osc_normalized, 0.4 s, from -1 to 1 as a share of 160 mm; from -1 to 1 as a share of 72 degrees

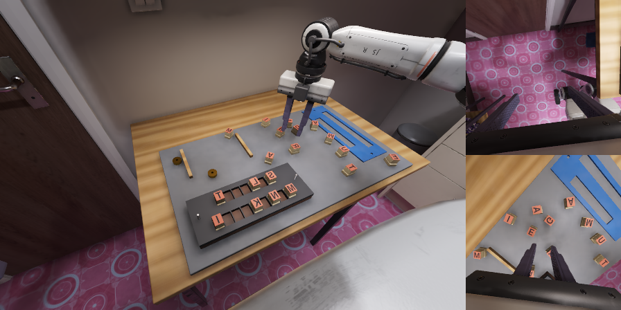R 485 -403 81, -1 1 -100, -82 -58 0, 38. L 350 330 140, 0 0 -100, 0 -100 0, 128. Base. Head -25 47. Camera 142 -34 460, 62 -29 -73, -42 -91 0

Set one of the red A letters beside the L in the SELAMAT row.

[0.437, -0.322, -0.022, -0.002, 0.001, 0.206, 0.41, 0.000, 0.000, 0.000, 0.000, 0.000, 0.000, -1.00, 0.000, 0.000, 0.000, 0.000, 0.000]
